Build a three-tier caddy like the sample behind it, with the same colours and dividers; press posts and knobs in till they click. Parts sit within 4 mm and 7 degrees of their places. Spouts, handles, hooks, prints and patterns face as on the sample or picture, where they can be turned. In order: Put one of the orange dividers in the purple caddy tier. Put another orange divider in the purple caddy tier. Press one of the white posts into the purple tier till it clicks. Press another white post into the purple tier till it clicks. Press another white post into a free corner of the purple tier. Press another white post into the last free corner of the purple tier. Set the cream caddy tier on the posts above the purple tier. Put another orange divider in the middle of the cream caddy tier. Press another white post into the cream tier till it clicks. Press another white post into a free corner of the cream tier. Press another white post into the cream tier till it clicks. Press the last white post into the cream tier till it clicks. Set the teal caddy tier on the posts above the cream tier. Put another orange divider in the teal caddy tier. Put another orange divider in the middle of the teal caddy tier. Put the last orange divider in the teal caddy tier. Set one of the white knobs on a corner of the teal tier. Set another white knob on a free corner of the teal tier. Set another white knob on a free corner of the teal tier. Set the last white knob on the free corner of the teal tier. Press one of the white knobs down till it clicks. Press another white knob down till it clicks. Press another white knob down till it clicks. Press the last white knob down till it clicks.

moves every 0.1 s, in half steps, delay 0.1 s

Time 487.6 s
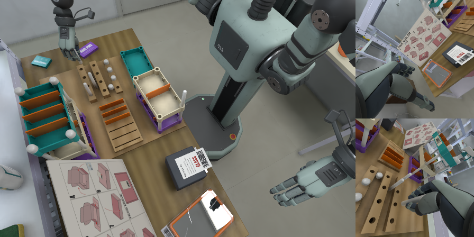C564 R419654391500600500495500400005t512529604i518548606m504546605r490541602e474595455 L575614272500600500584500554080t513510603i518411604m503411605r489410602e580554341

R589476434t501512497i499491497m500497499
R591482433501500497500t501512496
R591482433
R591482433499500498500
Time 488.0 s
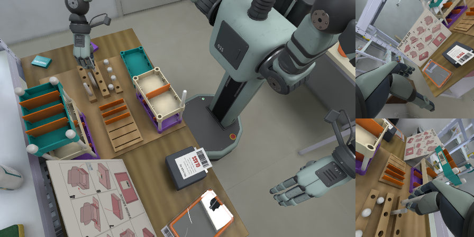C564 R435651378501600501495501400005t512530604i517548606m503546605r490541602e477589457 L575614272500600500584500554080t513510603i518411604m503411605r489410602e580554341

R589480434
R590482436499500498500e503488477
R589480434e503488469
R589482434
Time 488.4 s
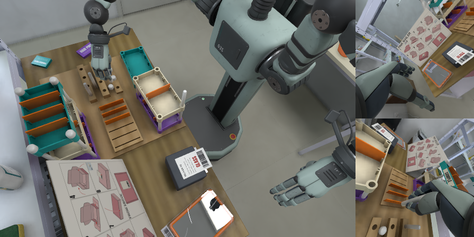C564 R456647362502600500495500400005t512530604i517548606m503546605r490541602e478586453 L575614272500600500584500554080t513510603i518411604m503411605r489410602e580553341

R589482434499500498500
R590482436
R588480437
R587480435
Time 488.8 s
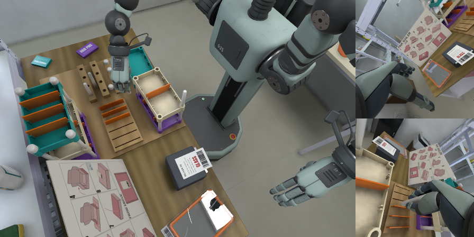C564 R473643350503600500495500400005t512530604i517548606m503546605r490541602e482581443 L575614272500600500584500554080t513510603i518411604m503411605r489410602e580553341

R587480435
R587482438501500497500e523488434
R580484442e525492438
R562492456e522496449
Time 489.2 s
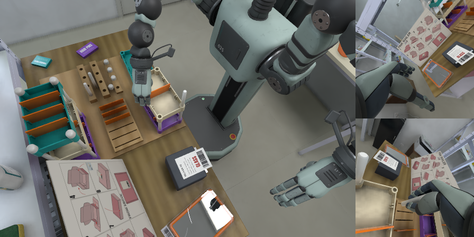C564 R491640336504600501495501400005t512530604i517548606m503546605r490541602e487577429 L575614272500600500584500554080t513510603i518411604m503411605r489410602e580554341

R543502471
R524514486
R509520495
R501516502
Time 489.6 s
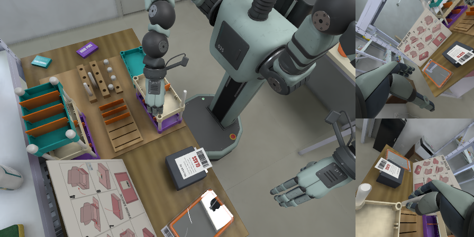C564 R497642332504600501495501400005t512530604i517548606m503546605r490541602e489578424 L575614272500600500584500554080t513510603i518411604m503411605r489410602e580554341

hold
hold
hold
hold
hold
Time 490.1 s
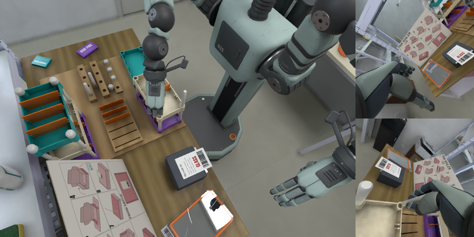C564 R497643332504600500495501400005t512530604i517548606m503546605r490541602e488578424 L575614272500600500584500554080t513510603i518411604m503411605r489410602e580554341

hold
hold
hold
R498498505
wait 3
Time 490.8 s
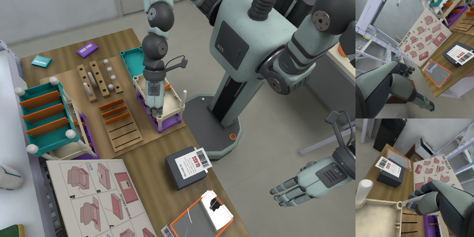C564 R496643332504600500495501400005t512530604i517548606m503546605r490541602e488578424 L575614272500600500584500554080t513510603i518411604m503411605r489410602e580554341

hold
R502502503501500502500
R504508507502500503500
R505510509503500505500
R501508506
R498508501
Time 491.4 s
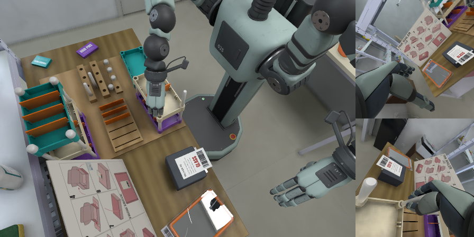C564 R497645333501600502495502400005t512530604i517548606m503546605r490541602e489578424 L575614272500600500584500554080t513510603i518411604m503411605r489410602e580554341

R496508497
R497508499
R500508500
R502508503
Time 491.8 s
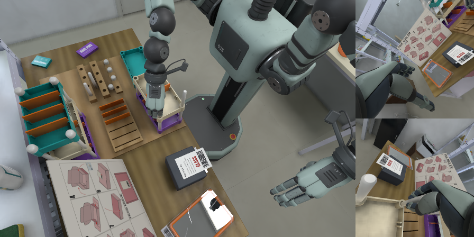C564 R496647332501600502495502400005t512530604i517548606m503546605r490541602e489579423 L575614272500600500584500554080t513510603i518411604m503411605r489410602e580554341

R500508504
R500506504
hold
hold
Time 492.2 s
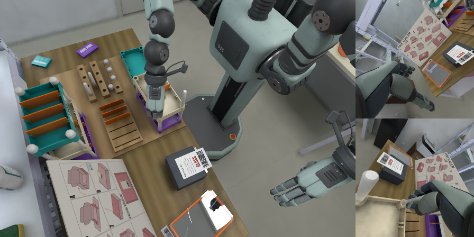C564 R496649332501600502495502400005t512530604i517548606m503546605r490541602e488579423 L575614272500600500584500554080t513510603i518411604m503411605r489410602e580554341

hold
R501504502t502510497i500490496m500497498
R499512503t501508498i500492498m500498499
R500522504t500503499i500498499m500499499
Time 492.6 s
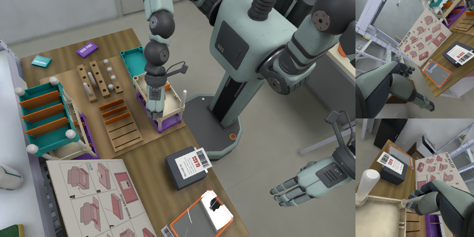C564 R496650332501600502495502400005t512529605i518548606m503545605r490541602e488580422 L575614272500600500584500554080t513510603i518411604m503411605r489410602e580554341

R501528506t500500499i499501500m500501501
R501536506t500499500m500502501r500501500
R499540507i499502500r500502500
Rt501500500i500502500m500502500
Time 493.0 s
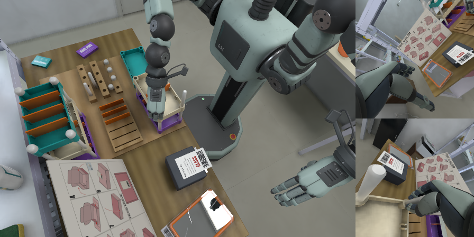C564 R497651332500600500495500400009t511526605i517549606m503547606r490542602e487581422 L576614272500600500584500554080t513510603i518411604m503411605r489410602e580554341

R494538510t501499500i500504500m500504500r500504500
R495536512t501496499i500507500m500508500r500507500
Rt502493499i500508500m500510500r500510500
Ri500505500
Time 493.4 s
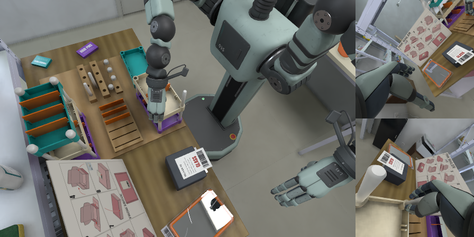C564 R497652331500600500495500400020t512522604i517556606m503554605r490549602e487581421 L576614272500600500584500554080t513510603i518411604m503411605r489410602e580554341

Rt501497500r500509500
Rt500501501
hold
hold
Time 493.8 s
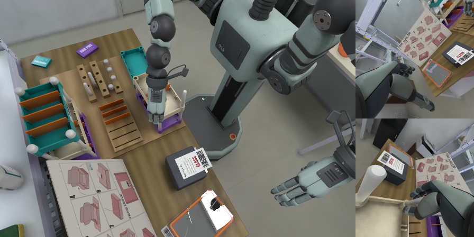C564 R497652331500600501495501400025t513520605i517558606m503558605r490558602e487581421 L576614272500600500584500554080t513510603i518411604m503411605r489410602e580554341

hold
R497514506
R499496503
R500482500
R501466502
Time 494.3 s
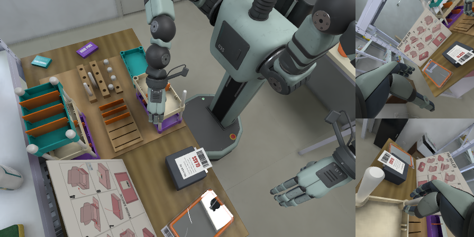C564 R497650331501600503495503400024t513521605i517558606m503558605r490558602e489580421 L575614271500600500584500554080t513510603i518411604m503411605r489410602e580554341

R502436503e510480510
R504414503498500501500e516472512
R501410502
R497422504
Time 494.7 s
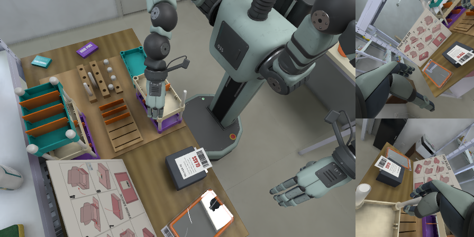C564 R497637331501600502495502400024t513521605i517558606m503558605r490558602e492574424 L575614272500600500584500554080t513510603i518411604m503411605r489410602e580553341

R488450511
R473480522500502500500
R450508537500506500500
R430524551500508500500
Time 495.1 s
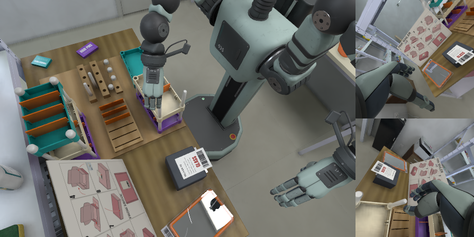C564 R493629334501600502494502400024t513521605i517558606m503558605r490558602e492572428 L575614272500600500584500554080t513510603i518411604m503411605r489410602e580553341

R419532559500508500500
R413534565498508501500
R411534566498510501500e466532554
R413536565500510500500
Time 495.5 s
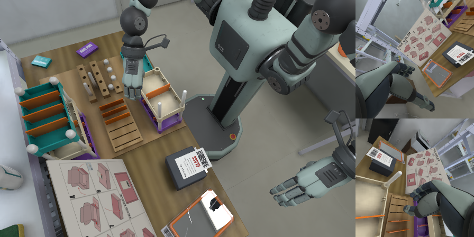C564 R475635346500600501487501401024t513521605i517558606m503558605r490558602e485577440 L575614272500600500584500554080t513510603i518411604m503411605r489410602e580554341

R412534563500510500500
R412534563498508501500
R412534563498508501500
R412534563500510500500
